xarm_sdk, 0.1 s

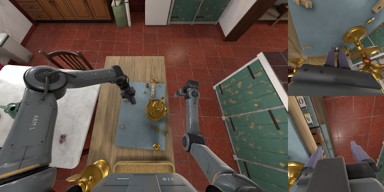R 523 -331 56, 0 0 -100, 0 -100 0, 94. L 438 80 152, -48 -34 -81, 16 -94 30, 14. Base. Head 0 69. Camera 216 0 854, 36 0 -93, 0 -100 0
right.set_servo_cartesian([523.2, -330.7, 56.1, -180.0, 0.0, 0.0])
right.set_gripper_position(850)
left.set_servo_cartesian([438.1, 80.3, 151.7, 159.8, 30.4, -0.8])
left.set_gripper_position(123)
base.move(0.0, 0.0, 0.0)
head.move(-0.1, 68.7)

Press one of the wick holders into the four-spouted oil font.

right.set_servo_cartesian([523.2, -330.9, 56.2, -180.0, 0.0, 0.0])
left.set_servo_cartesian([431.9, 69.8, 167.7, 154.8, 21.4, -12.1])
left.set_gripper_position(2)
head.move(0.1, 68.6)
